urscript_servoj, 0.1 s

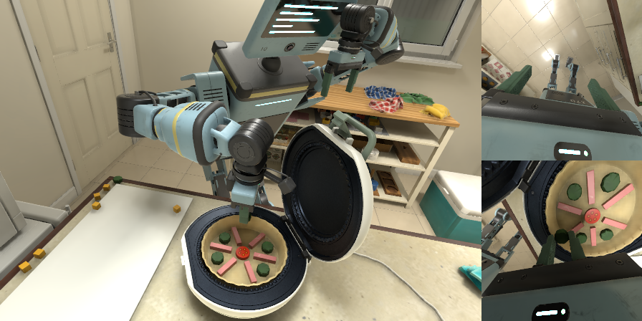R joints -41 125 77 88 -72 96 -11, 526 -350 121, -8 9 -99, 70 -71 -12, 26. L joints 157 29 -82 105 132 -105 84, 352 101 311, 0 0 -100, 0 -100 0, 110. Torso joints 393. Base. Camera 896 -635 571, -69 48 -55, 53 84 7
servoj([-0.7163, 2.1794, 1.3491, 1.5446, -1.2486, 1.6782, -0.1997]) # right
rq_move(194) # right
servoj([2.7470, 0.5089, -1.4303, 1.8338, 2.2984, -1.8304, 1.4679]) # left
rq_move(0) # left
set_torso([0.393])
set_base([0.000, 0.000, 0.0000])

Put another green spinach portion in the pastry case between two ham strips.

servoj([-0.7240, 2.2168, 1.3450, 1.4885, -1.2449, 1.6655, -0.2325]) # right
rq_move(197) # right
set_base([0.000, 0.000, 0.0001])
